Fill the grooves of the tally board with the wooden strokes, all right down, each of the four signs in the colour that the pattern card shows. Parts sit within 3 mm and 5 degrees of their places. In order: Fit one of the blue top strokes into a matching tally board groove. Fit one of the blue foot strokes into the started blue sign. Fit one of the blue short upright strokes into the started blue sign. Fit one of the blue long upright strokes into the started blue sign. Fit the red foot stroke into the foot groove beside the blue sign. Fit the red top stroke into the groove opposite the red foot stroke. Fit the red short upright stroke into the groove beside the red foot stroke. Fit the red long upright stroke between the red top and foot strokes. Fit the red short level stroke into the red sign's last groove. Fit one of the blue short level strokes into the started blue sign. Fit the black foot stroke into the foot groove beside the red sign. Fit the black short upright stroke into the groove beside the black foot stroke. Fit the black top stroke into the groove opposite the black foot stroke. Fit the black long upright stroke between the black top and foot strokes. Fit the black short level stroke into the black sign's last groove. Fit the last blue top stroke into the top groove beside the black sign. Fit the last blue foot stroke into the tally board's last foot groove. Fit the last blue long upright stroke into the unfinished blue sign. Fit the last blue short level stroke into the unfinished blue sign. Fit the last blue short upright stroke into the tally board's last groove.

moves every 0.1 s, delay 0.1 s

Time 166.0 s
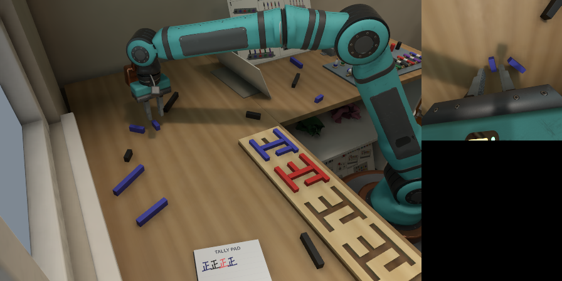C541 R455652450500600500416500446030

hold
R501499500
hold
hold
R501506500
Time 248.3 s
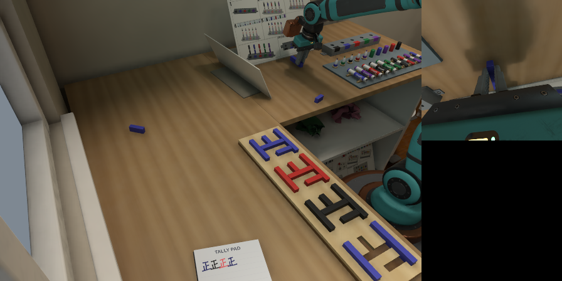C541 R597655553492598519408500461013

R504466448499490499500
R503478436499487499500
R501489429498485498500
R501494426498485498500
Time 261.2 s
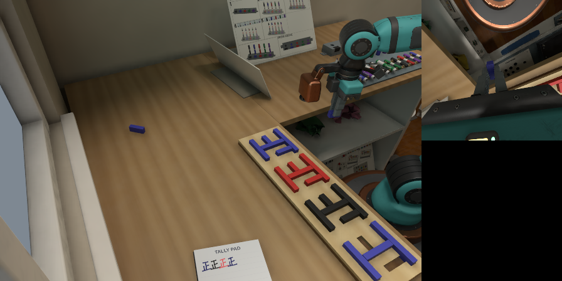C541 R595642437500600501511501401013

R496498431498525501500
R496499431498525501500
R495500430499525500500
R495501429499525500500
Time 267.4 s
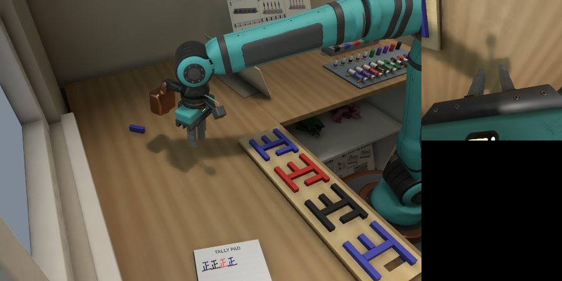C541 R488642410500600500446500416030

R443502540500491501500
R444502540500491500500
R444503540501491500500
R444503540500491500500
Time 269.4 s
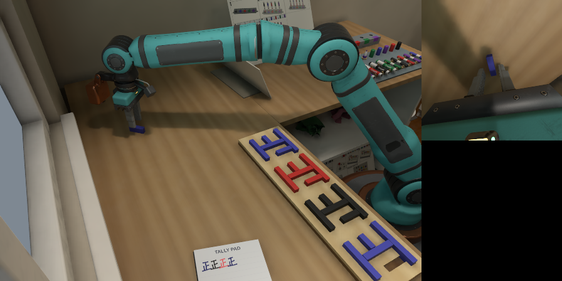C541 R440653445500600500471500404030

hold
hold
R502506500
R502513500
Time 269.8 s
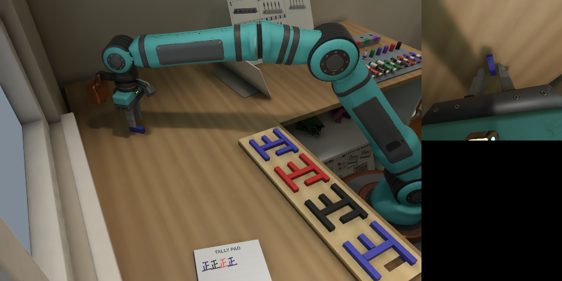C541 R440653445500600500471500404030

R501517500
R501514500
R501508500
hold
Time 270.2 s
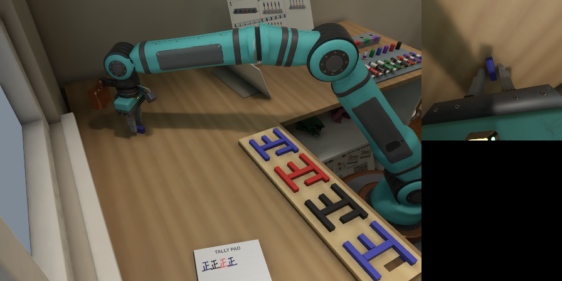C541 R440659445500600500471500404030

hold
hold
R501498500500500501470
hold
hold
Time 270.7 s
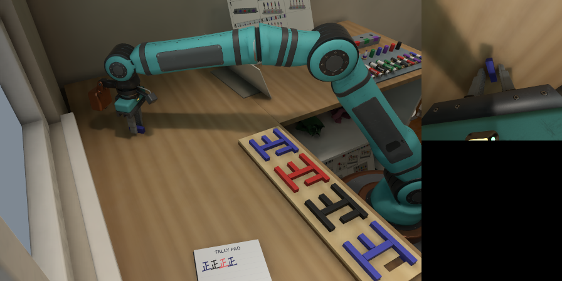C541 R440659445500600500471500404017

hold
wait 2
R502487500
R503475498
R512461492500499500500
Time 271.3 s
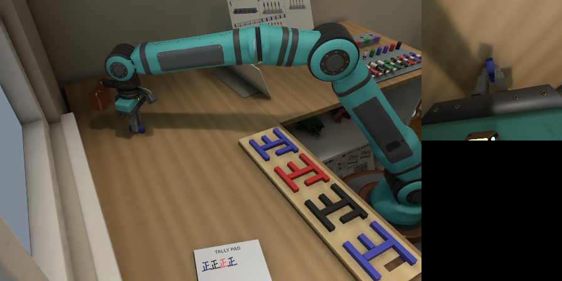C541 R440658445500600500471500404013

R523457484500497500500
R538465474500495500500
R549476466500494500500
R556488462500493500500
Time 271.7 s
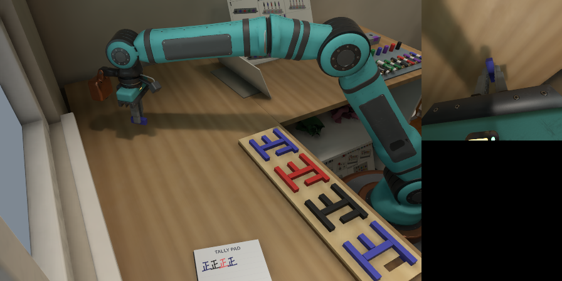C541 R448646439500600500475500403013

R558492459500492499500
R559494459500492499500
R559494459500492499500
R559494459500492500500
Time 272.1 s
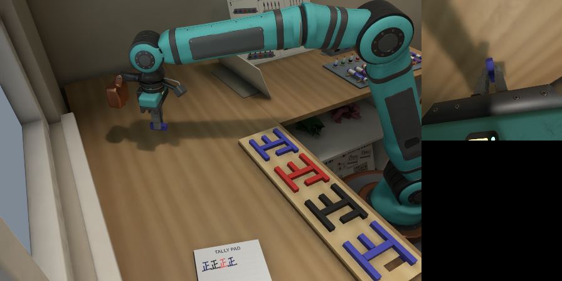C541 R466644425500600500484500401013

R560494459499492500500
R559495459499492500500
R559496459499493500500
R559496459500493500500
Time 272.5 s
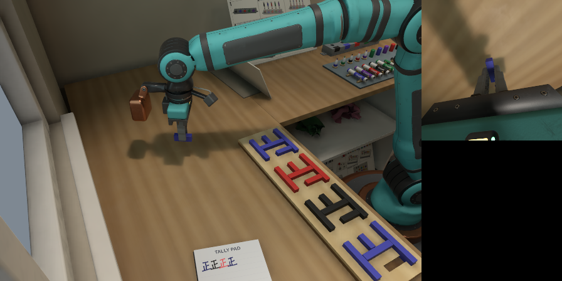C541 R483642413500600500492500400013

R559496458500492500500
R560496458500492500500
R559497459499492499500
R559498459499492499500
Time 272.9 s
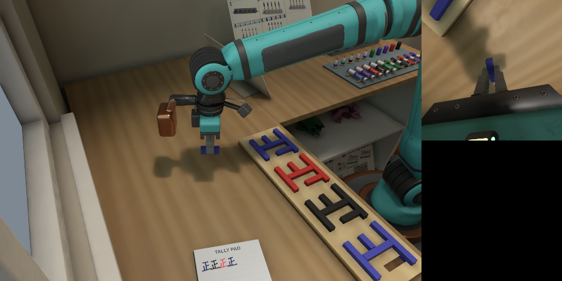C541 R504642397499600501502501400013

R559498459499492499500
R559498458500492500500
R559498458500493500500
R559499459500492500500
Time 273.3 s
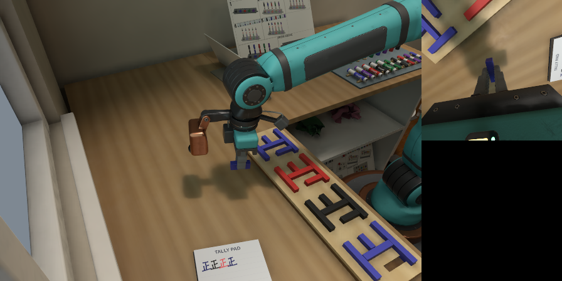C541 R521641384500600500510500401013

R559500459499492500500
R559501459499492500500
R559501458499492499500
R559501458499492499500
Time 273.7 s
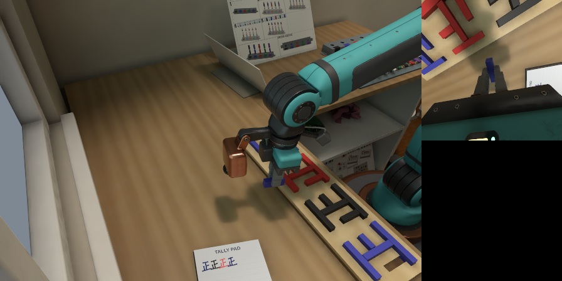C541 R540642370499600501519501402013

R559501458499492499500
R559502459499493500500
R559502458500493500500
R559502458500492500500
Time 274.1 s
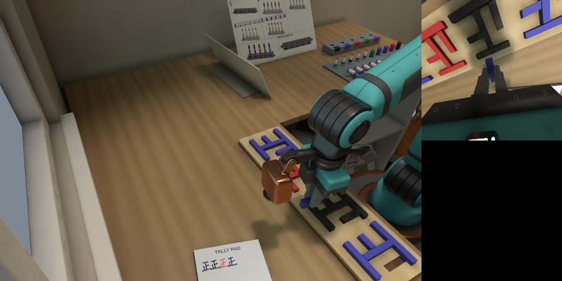C541 R559643356500600500528500404013

R559502458500492499500
R559503458499492499500
R558503459499493499500
R554506462499493499500
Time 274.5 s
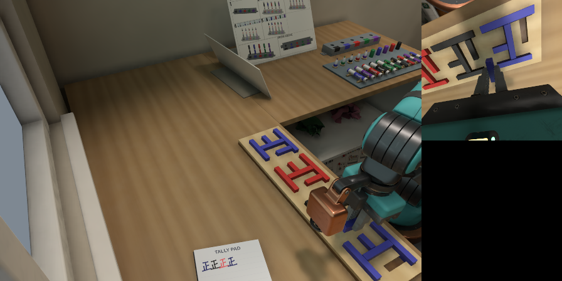C541 R580644339500600501538501407013

R547509467499494499500
R534512476499495499500
R522513484
R511509492
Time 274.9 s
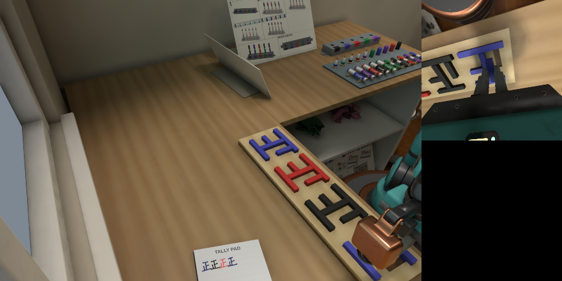C541 R594648329500600500544500410013

R505505496
hold
hold
hold
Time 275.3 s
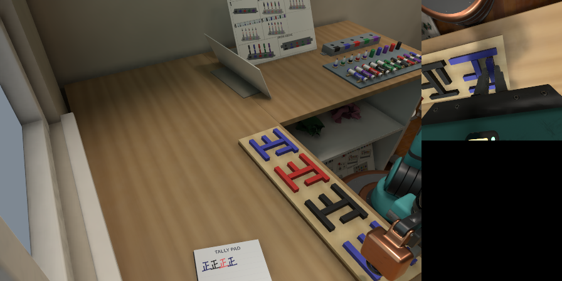C541 R596650327500600500544500410013

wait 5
R501502500
R501504501
R501510501
R501513501
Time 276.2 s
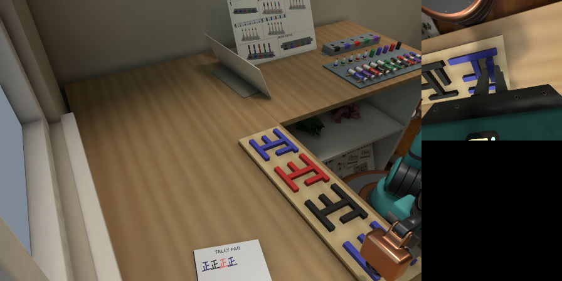C541 R596651328501600500544500410013

R501515500
R501514500
R501509500500500501500
hold
